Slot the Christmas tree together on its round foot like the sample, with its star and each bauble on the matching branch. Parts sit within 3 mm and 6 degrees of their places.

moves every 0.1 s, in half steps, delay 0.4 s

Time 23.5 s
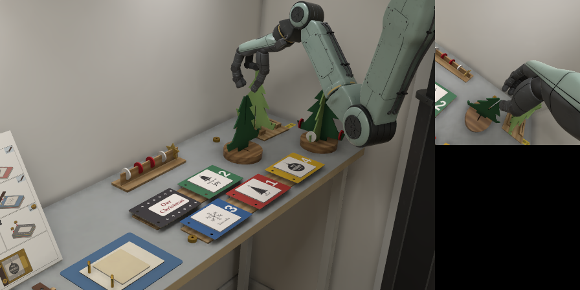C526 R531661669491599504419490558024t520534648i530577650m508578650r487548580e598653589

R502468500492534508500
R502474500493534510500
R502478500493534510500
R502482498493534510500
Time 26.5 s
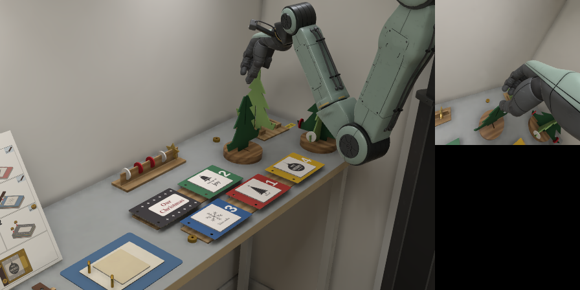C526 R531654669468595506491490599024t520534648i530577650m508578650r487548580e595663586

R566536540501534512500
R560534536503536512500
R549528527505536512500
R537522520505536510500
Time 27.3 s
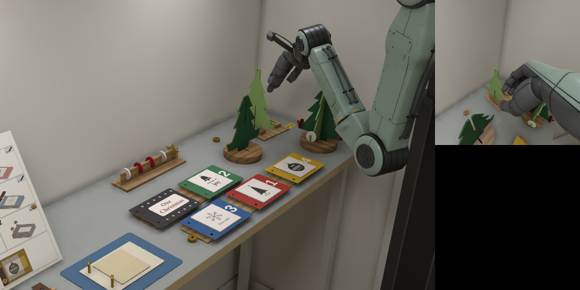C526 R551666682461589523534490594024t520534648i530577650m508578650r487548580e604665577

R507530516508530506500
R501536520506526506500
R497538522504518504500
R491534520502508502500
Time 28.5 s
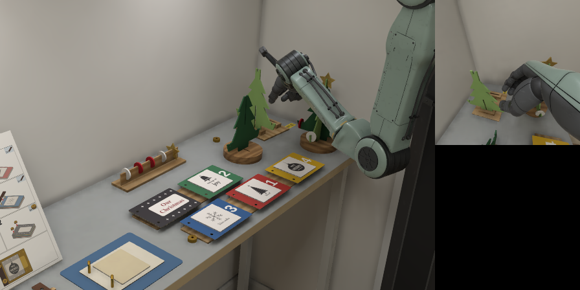C526 R556679691465581547571491569024t520534648i530577650m508578650r487548580e604665575

R478548529
R478550529
R480548529
R480546527
R485540521
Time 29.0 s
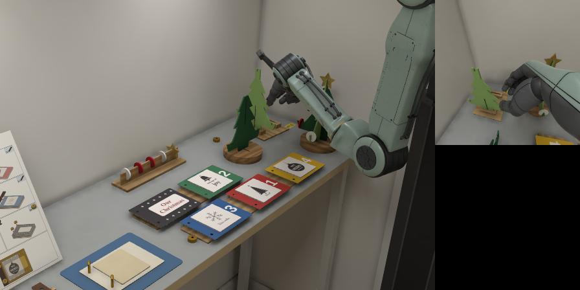C526 R553684695466581547572491569024t520534648i530577650m508578650r487548580e602665578

R487528515
R494514508
hold
hold
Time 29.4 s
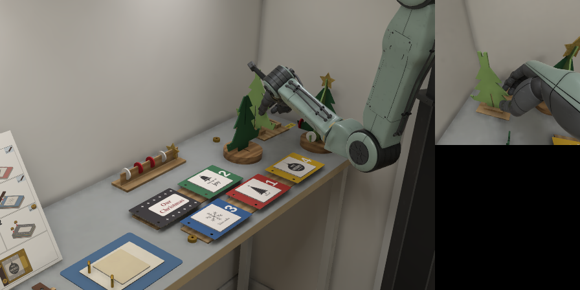C526 R549695701466581547572491569024t520534648i530577650m508578650r487548580e599664582

hold
hold
Rt500501500i500499500m500498500
Rt500504500i500495500m500495500
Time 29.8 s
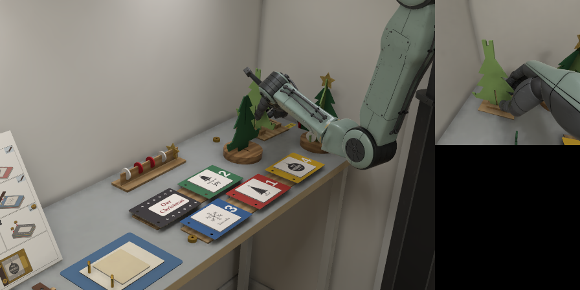C526 R547698703466581547572491569024t520534648i530577650m508578650r487548580e598664583

Rm500495500
Rt500504500i500495500m500495500
Rt500503500i500495500m500495500
Rt500503500i500495500m500495500
Rt500503501i500495500m500494500
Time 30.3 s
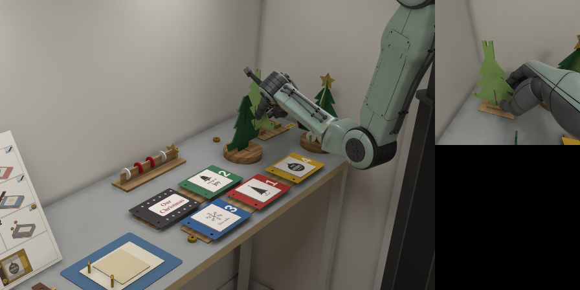C526 R547698702466581547572491569017t520537648i530573650m508574650r487548580e598664583

Rt500503501i500495500m500494500
Rt500504500i500495500m500494500
Rt500506500i500495500
R500498500t500502499i500498499m500499499
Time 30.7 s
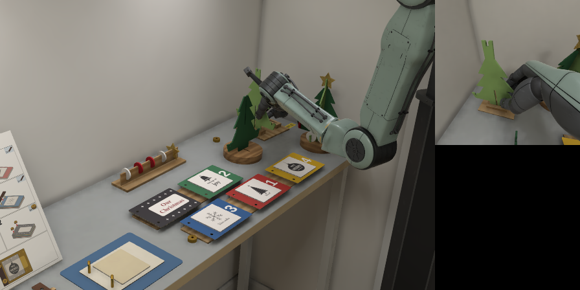C526 R547698702466581547572491569008t520541649i530568650m508568650r487548580e598664583

R500484500t501510497i499496498m500495497r500500499
R500466498t502520492i498492496m499490494r500500496
R499442488t503526489i497489495m499487493
R498424474t502525490r500500496
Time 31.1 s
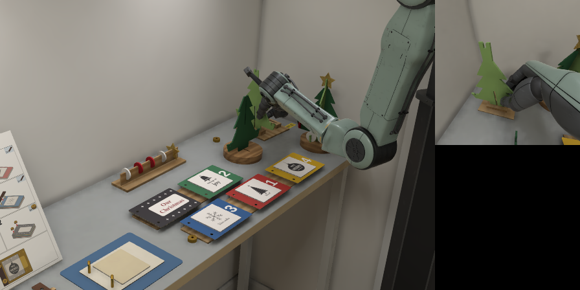C526 R547698702466581547572491569001t520543650i531563650m508564651r487548580e598664583

R495416456500498500500i497488495r500500497
R491414441i498488495r500500497
R492414435498496502500r500501497
R492414435496494502500r500501497
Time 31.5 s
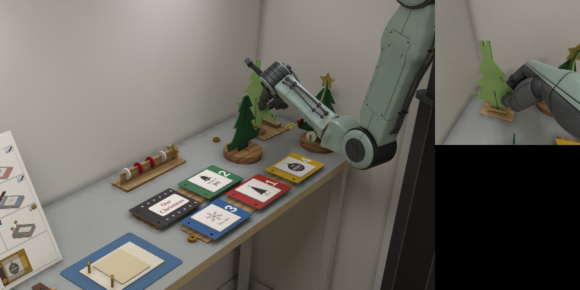C526 R547686700466581547572491569000t520546648i530563650m509563649r487548576e598664582

R492416437496494502500
R491418439498494502500r500501497
R491428443498494502500
R489442447496494502500
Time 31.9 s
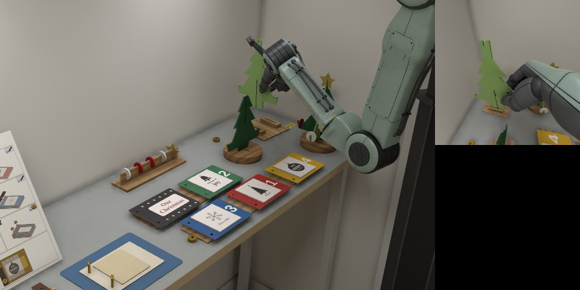C526 R546669688464581546571492570000t520545648i531563649m510563649r487549572e599664580

R487470455r500501498
R484496465498496502500
R489504479
R496502492
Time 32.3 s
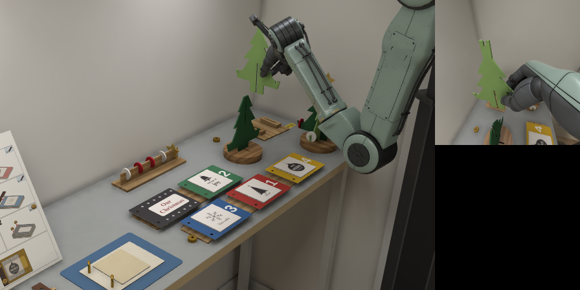C526 R544651674461581543567494574000t520545648i531563649m510563649r487550569e597664580

hold
hold
hold
R498508500502498502500
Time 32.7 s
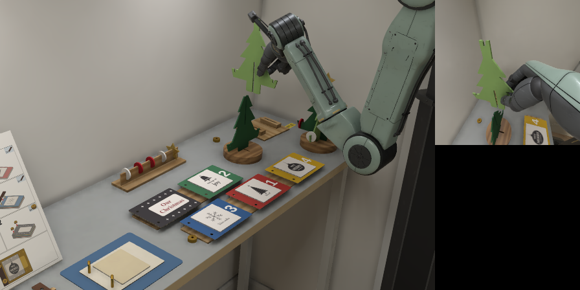C526 R541651669459581541566495575000t520545648i531563649m510563649r487551567e598664578

R498518500506496502500
R496518496
R494512492502498502500
R492506492
R492502494t503524491m497488494r500501500
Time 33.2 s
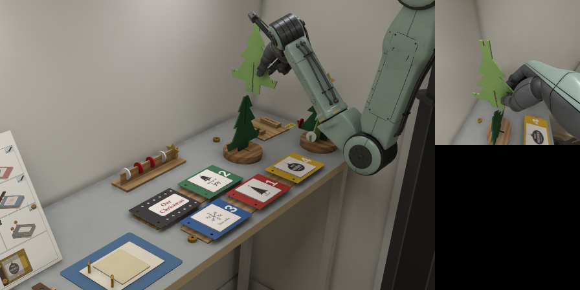C526 R541652669458581542565495575000t520545648i531563649m510563649r487551567e600665576

R492500498
R492500502
R492500504
R492500504
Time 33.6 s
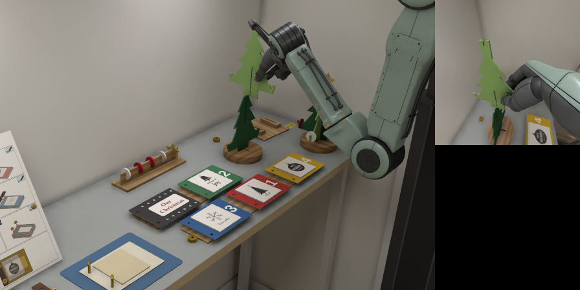C526 R540655667457580542564494576000t520545648i531563649m510563649r487551567e601665575

R494500504
R494500504
R498506496502500498500
R503512488504500496500
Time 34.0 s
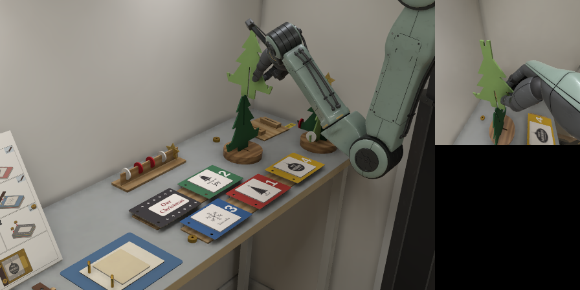C526 R538655668457580542564494576000t520545648i531563649m508562650r487552567e600665576

R505520484508500494500
R503526482513500491500
R501530484517500489500
R497532488517500487500
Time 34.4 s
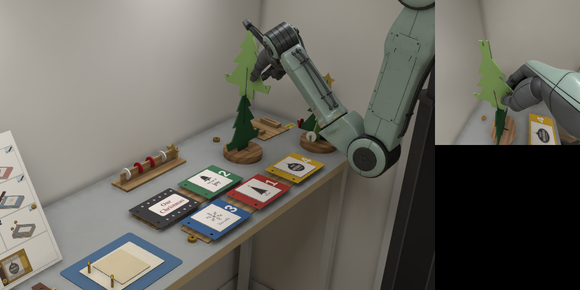C526 R537656667458580543564493576000t520545648i531563649m508562650r487552567e601665575

R496534494519500485500
R498532498523500483500
R502534500523500481500
R502532502523500483500
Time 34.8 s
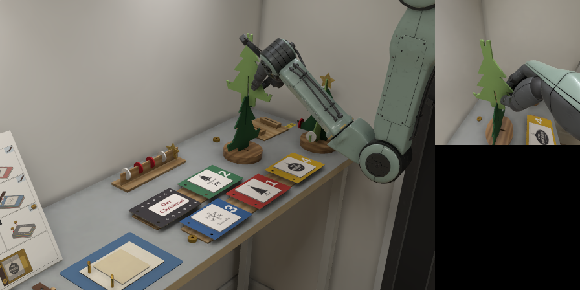C526 R538661665463578550564482575000t520545648i531563649m508562650r487552567e606665571

R502530502521500485500
R502526502517500487500
R500516502510500493500
hold
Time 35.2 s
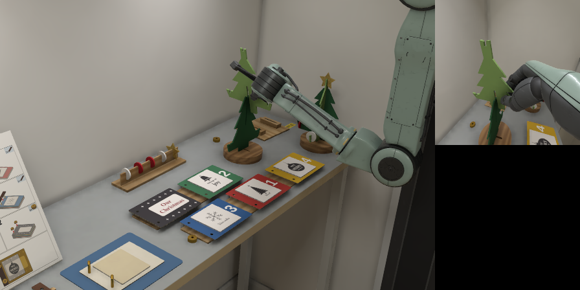C526 R538668664473573562560463570000t520545648i531563649m508562650r487552567e611665568

hold
hold
hold
R504502502500498498500
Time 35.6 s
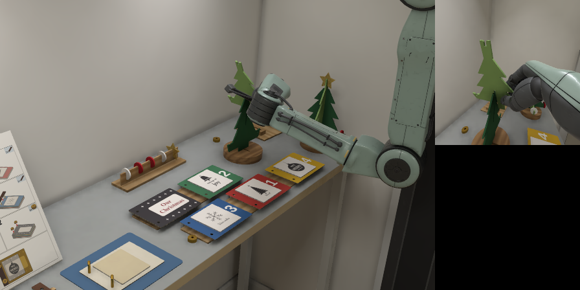C526 R538673665480567571556448565000t520545648i531563649m508562650r487552567e613665567

R506506504500498496500
R506508502500498498500
R502506500
R498504498
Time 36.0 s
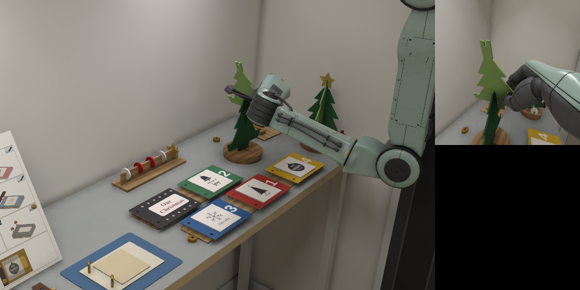C526 R538673665479567571556448565000t520545648i531563649m508562650r487552567e613665567

R496504496
R496504496
hold
R500502498494500506500
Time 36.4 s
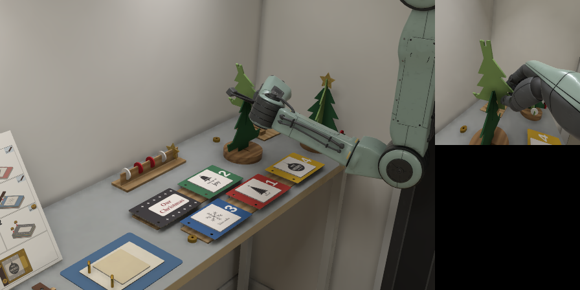C526 R539674666479567571554447565000t520545648i531563649m508562650r487552567e614665566

R500502500487500509500
R500500500481500515500
R500500500477500519500
R500500500475500519500
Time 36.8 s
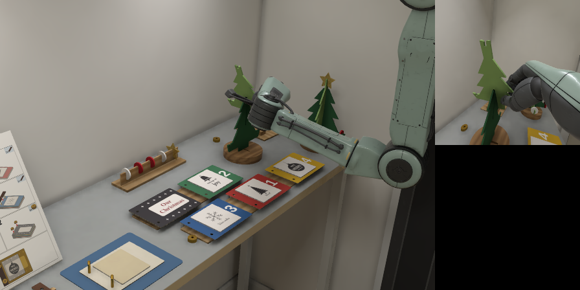C526 R539675665479568571555448566000t520545648i531563649m508562650r487552567e614665566

R500500500475500519500
R500500500477500519500
R500502500479500517500
R500506500481500513500
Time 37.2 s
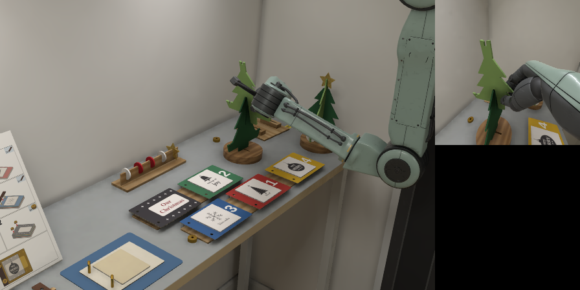C526 R538676665469575558560468573000t520545648i531563649m508562650r487552567e614665566

R502508500485500511500
R502504500492500508500
hold
R500500500
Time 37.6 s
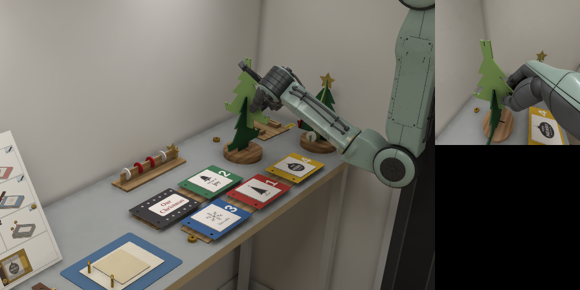C526 R538677664460579547563487577000t520545648i531563649m508562650r487552567e612665567

hold
hold
R502522500502502500500
R504546498502502502500
R502554496504500504500
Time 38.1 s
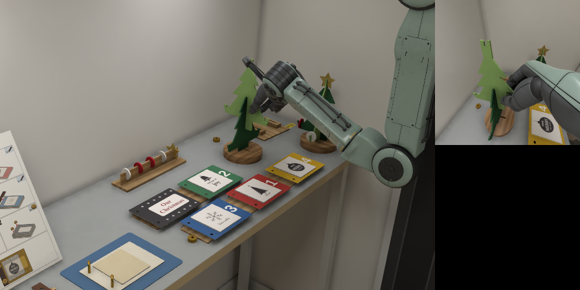C526 R538678664457580542563494577000t520545648i531563649m508562650r487552567e612665567

R502554496504500504500
R502546498504500504500
R502534498502500504500
R502518498
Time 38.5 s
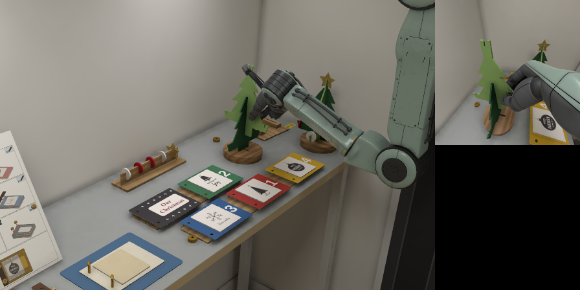C526 R538685664456578544564493577000t520545648i531563649m508562650r487552567e615665565

Rm499489494
R500500500
hold
hold
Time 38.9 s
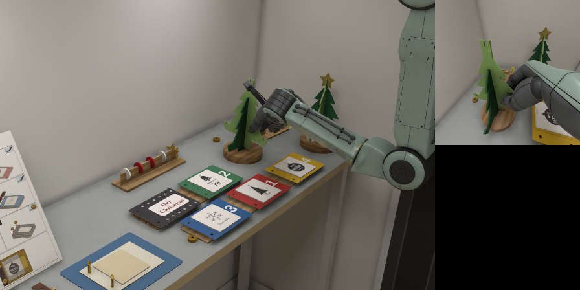C526 R538693664454577545564494576000t520545648i531563649m508562650r487552567e617665563

hold
R500500500
R500502500
R500504500
R500504500
R500506500
R500506500
R500506498
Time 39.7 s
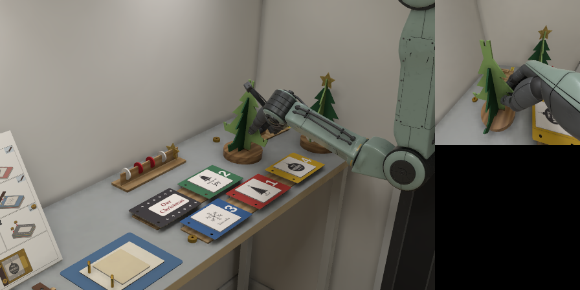C526 R538693664454577545564494576000t520545648i531563649m508562650r487552567e617665563

R500508498
R500510500
R500500500500500500500
hold
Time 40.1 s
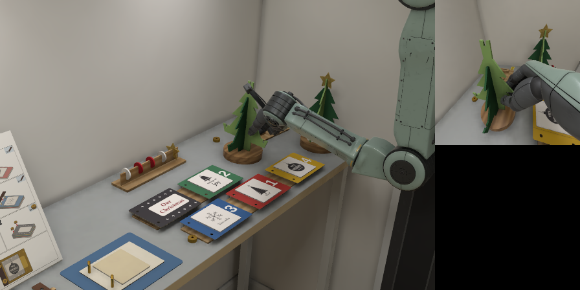C526 R538694664454576545564494576000t520545648i531563649m508562650r487552567e617665563

hold
R500500500
hold
hold
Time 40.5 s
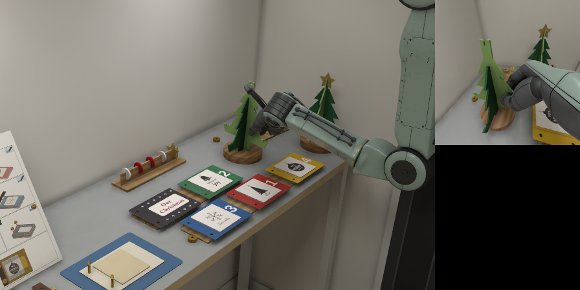C526 R538694663454576545564494576000t520545648i531563650m508562649r487552567e618665563

hold
R500496500
R502492500500500502500
hold
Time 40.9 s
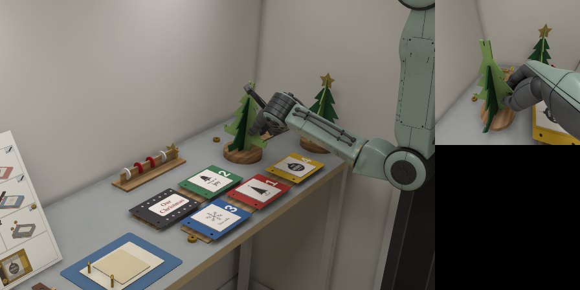C526 R538695663454576545564494576000t520545648i531563650m508562650r487552567e618665563

R500498498
R500502500
R500504500t502524490
R500506500
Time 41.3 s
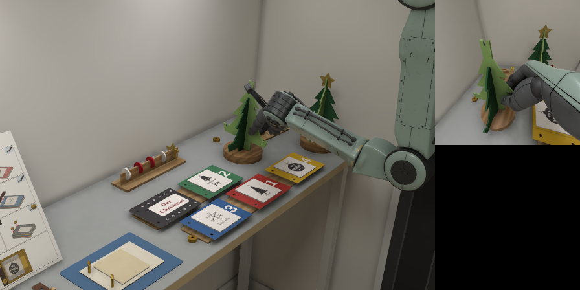C526 R538694663453576545564494576000t520545648i531563650m508562650r487552567e618665563

R500506500
R500506500
R500506500
R500506500
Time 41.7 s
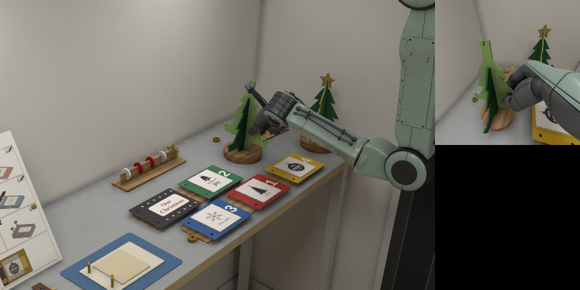C526 R539694663453576545564494576000t520545648i531563650m508562650r487552567e618665562

R498506502498500498500
R498506502496500496500
R498506502496500496500
R498506502496500496500
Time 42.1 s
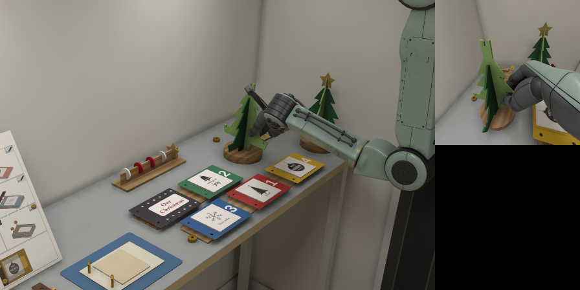C526 R539696663453576545564494576000t520545648i531563650m508563650r487552567e618665562

R498506502498500496500
R498504500
R500502500
R500502500
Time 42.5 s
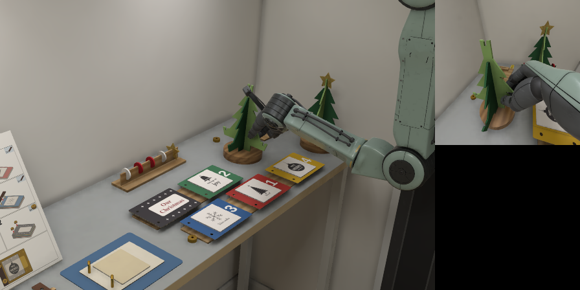C526 R538697664455578543564494577000t520545648i531563649m508563650r487552567e616665564

hold
hold
Rt501520493i497490496m499491496
Rt500509497i499496498m500496498
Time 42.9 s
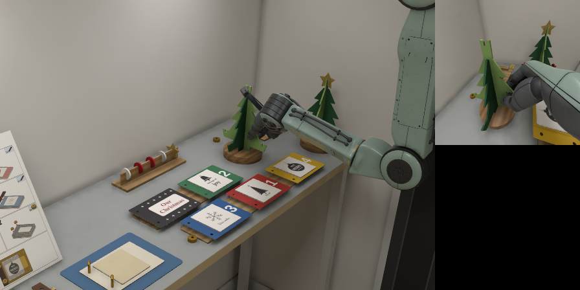C526 R538698664456579543564494577000t520546648i531563650m508563650r487552567e616665564

Rt500499500i501500500m500500499
Ri500501500m500501500
Ri500501500
Rt500500499m500501500
Rt500498500i500502500m500502500
Rt500494500i500508500m500508500r500499502
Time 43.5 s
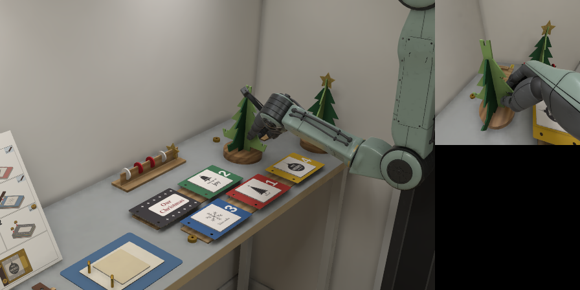C526 R538698664456579543564494577001t520543649i531564650m508564650r487552567e616665564

Rt499490500i500511500m500512500r500497507
Ri500511500m500511500r500497508
Rt499496500i500506500r500498508
Rr500499506
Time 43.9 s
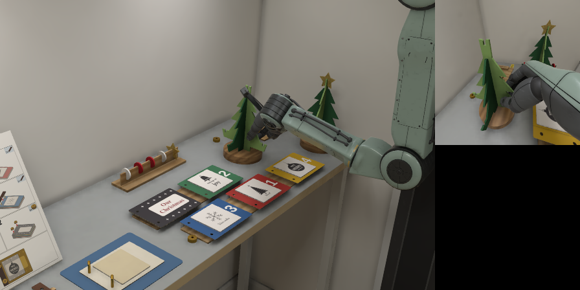C526 R538698664456579543564494577004t520542648i531566650m508566650r487552567e616665564

hold
R506490494t500501500r500500502
R513476487
R521462479
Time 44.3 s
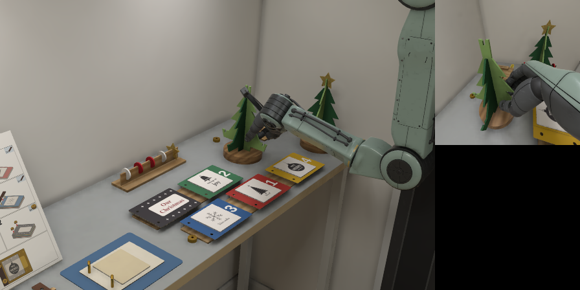C526 R538698664456579543564494577025t519534648i531577650m508578650r487548577e616665564

R528452474
R528446472
R528448472
R525456475
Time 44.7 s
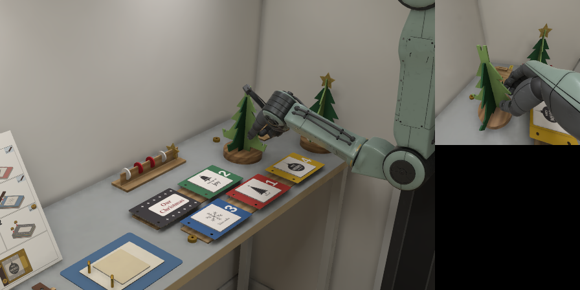C526 R540694662456579543564494577024t519534648i531577650m508578650r487548579e617665563

R521464481
R511478489
R502492496
hold
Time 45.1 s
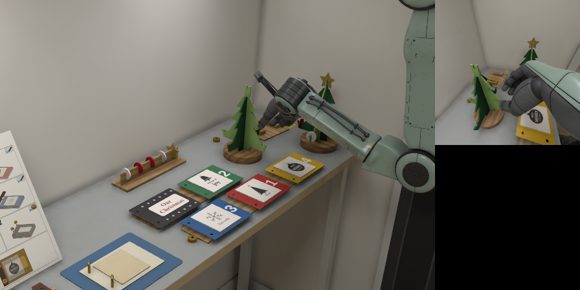C526 R547682655456579543564494577024t519535648i531577650m508578650r487548579e624663559

hold
hold
Rt500497501i499505502m500498498
Rt500484503i498519504m498485487
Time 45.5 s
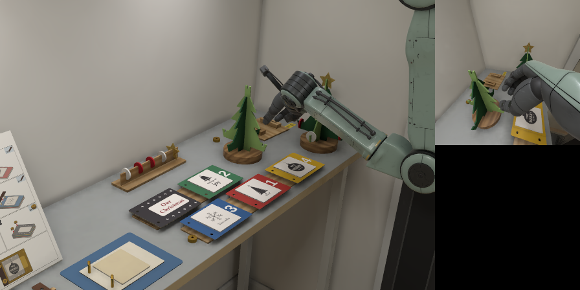C526 R548679654456579543564494577024t519535648i531577650m508578650r487548579e625663558

Rt500468502i494534502m498475466
Rt501462499i491539497m500480455
Rt501469497i492528495m501491461
Rt500481497i494514496m501497477
hold
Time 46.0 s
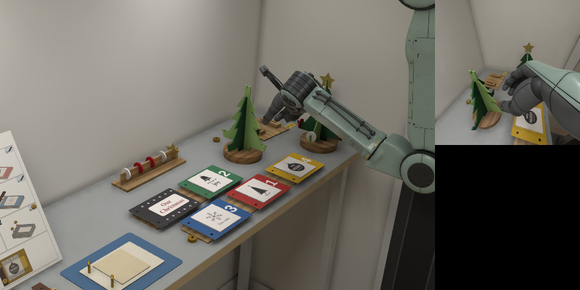C526 R548679654456579543564494577030t519530650i530584652m508573646r487548579e625663558

Rm500500494
Rt500504501i500499500m500501495
R483504489496502498500t500509501i500496501
R461510476492504494500t500512501i500493501
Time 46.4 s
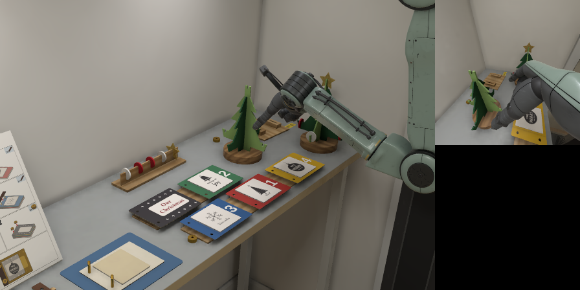C526 R548679654456579543564494577080t520489648i520624649m508552595r487548579e625663558

R436516466490506491500t500512500i500491501
R416520463490508491500t500511500i500490501
R404522462490506491500t500510500i500490500
R398522468490504493500t500510500i500490500
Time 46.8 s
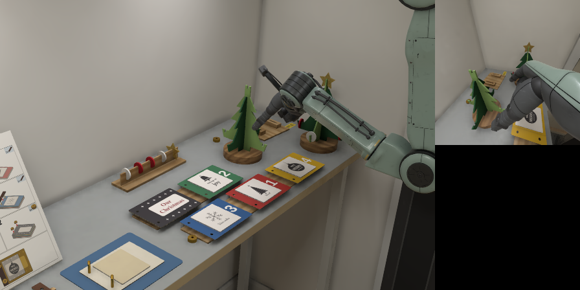C526 R546680652458580542565494576074t520494649i520622649m508552589r487548579e622664562

R397522474492504494500t500511500i500489500
R395522480492502496500t500511500i500489500
R395522484492502496500t500510500i500489500
R395518486490504495500t500509500i500489500
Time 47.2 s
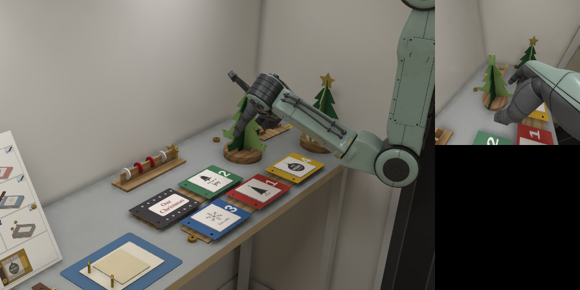C526 R527684644465585539568495573054t520508649i520609650m508552589r487548579e604665570

R399516488488506493500t500509500i500489500
R403516488486506491500t500509500i500489500
R416524491486506493500t500509500i501489500
R432538494488504495500t500509500i501489500
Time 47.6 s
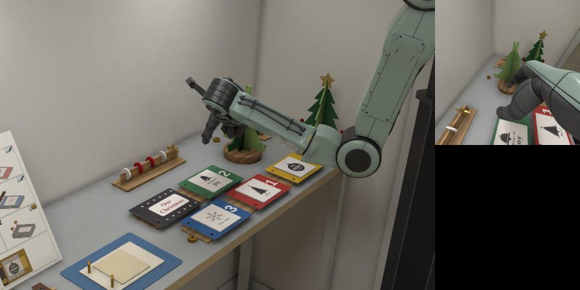C526 R508689640469588537570495571036t520519649i520597650m508552589r487548579e587663574

R458544496492502496500t500499500i500498500
R480542497t501506498i501492498m500500499r500500499
R494532500t500501500i500498500m500500501r500500501
Rt500503500i500496500
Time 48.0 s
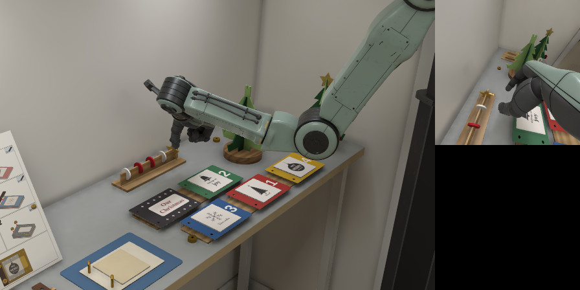C526 R487694637477592530574497568019t519530649i520584650m508552589r487548579e564654578

Rt499502501r500500501
Rt500501500i499500500
R500500500t500509498i501491498m500501498r500500498
Rt500501500i500499500m500501500r500500499
